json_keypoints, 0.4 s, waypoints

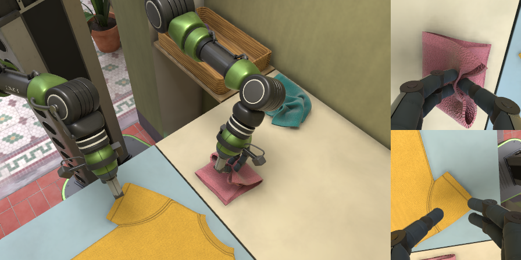R 331 -228 113, 0 0 -100, -91 42 0, 33, tips 0 -26 145, 12 24 147, -12 24 146. L 532 -12 77, 2 4 -100, -32 -95 -5, 1, tips 0 12 145, 12 -6 147, -12 -8 146. Base. Camera 683 -412 776, -33 51 -79, 84 54 0
{"right": {"points": [330.6, -227.7, 232.8, 354.7, -239.2, 112.9, 306.9, -217.0, 112.7], "thumb": [0.0, -25.5, 145.4], "index": [11.5, 24.2, 146.6], "middle": [-11.5, 24.3, 146.5]}, "left": {"points": [529.8, -17.3, 197.1, 528.8, -22.5, 76.8, 535.5, -2.3, 77.7], "thumb": [0.0, 11.6, 145.4], "index": [11.5, -6.1, 146.7], "middle": [-11.5, -7.5, 146.3]}, "base": [0.0, 0.0, 0.000]}

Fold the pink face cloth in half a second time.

{"right": {"points": [331.2, -228.1, 232.6, 354.1, -238.9, 112.5, 307.2, -217.0, 112.7], "thumb": [0.0, -25.1, 145.3], "index": [11.5, 23.9, 146.5], "middle": [-11.5, 24.0, 146.4]}, "left": {"points": [524.4, -29.9, 166.5, 523.4, -34.2, 46.2, 529.8, -15.3, 47.1], "thumb": [0.0, -2.6, 138.9], "index": [11.5, 4.0, 142.3], "middle": [-11.5, 2.1, 142.3]}, "base": [0.2, -0.2, 0.000]}
